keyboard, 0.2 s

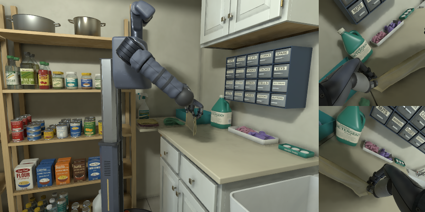R 254 239 1229, -2 99 10, 100 1 7, 0, tips 15 38 125, 22 53 126, 4 52 125, -13 47 122, -28 49 110. L 239 237 1445, 1 99 -11, -100 0 -7, 1, tips 16 -34 125, 22 -50 125, 4 -50 125, -13 -47 122, -27 -49 109. Base. Camera 1286, 0 13 99, 100 -1 0

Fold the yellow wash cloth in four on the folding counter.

R> x1 L> x1
